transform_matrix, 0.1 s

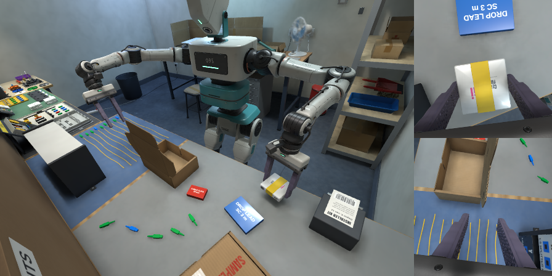R 606 -221 230, 7 50 -86, 100 -8 3, 52. L 427 489 69, 17 -5 -98, -27 -96 0, 85. Base. Camera 900 610 660, -58 -54 -60, -62 78 -11
right matrix: 0.052 0.996 0.070 0.606 0.864 -0.080 0.497 -0.221 0.501 0.034 -0.865 0.230; gripper: 0.052
left matrix: 0.948 -0.271 0.167 0.427 -0.266 -0.963 -0.048 0.489 0.174 0.001 -0.985 0.069; gripper: 0.085
base: 0.000 0.000 0.000

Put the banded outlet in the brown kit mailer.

right matrix: 0.052 0.996 0.070 0.605 0.864 -0.080 0.497 -0.221 0.501 0.035 -0.865 0.230
left matrix: 0.948 -0.271 0.168 0.427 -0.266 -0.963 -0.048 0.478 0.175 0.001 -0.985 0.084; gripper: 0.081
